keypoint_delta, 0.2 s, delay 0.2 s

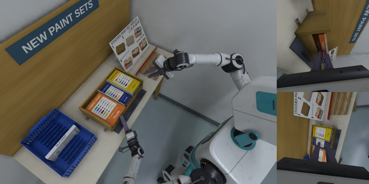R 101 729 568, -50 82 29, 71 57 -41, 22. L -61 983 385, -42 5 91, -6 -100 3, 12. Base. Camera 1057, 5 85 52, 100 -5 0

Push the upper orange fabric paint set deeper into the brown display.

R500500500500500500500500500 L490500505500505500499496500 B500500500
